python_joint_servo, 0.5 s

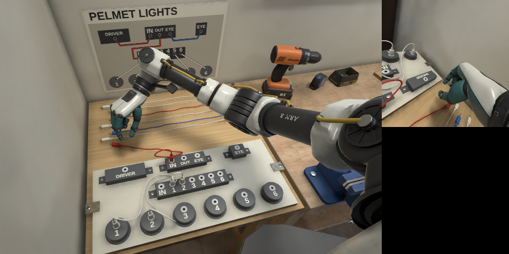R joints 29 44 67 94 -88 -65, 489 -393 108, 4 36 -93, 54 77 33, 10, tips 15 29 125, 15 65 125, 6 44 74, -10 40 66, -22 39 59. Torso joints 455. Base. Camera 222 30 677, 11 -66 -74, -98 -21 4
arm.servo_j([0.503, 0.761, 1.161, 1.633, -1.542, -1.129])
arm.gripper.move(0.010)
arm.move_thumb(0.015, 0.029, 0.125)
arm.move_index(0.015, 0.065, 0.125)
arm.move_middle(0.006, 0.044, 0.074)
arm.move_ring(-0.010, 0.040, 0.066)
arm.move_little(-0.022, 0.039, 0.059)
torso.move(0.455)
base.move(0.000, 0.000, 0.000)

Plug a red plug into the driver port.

arm.servo_j([0.517, 0.733, 1.137, 1.575, -1.515, -1.499])
arm.move_ring(-0.010, 0.041, 0.065)
arm.move_little(-0.021, 0.039, 0.059)
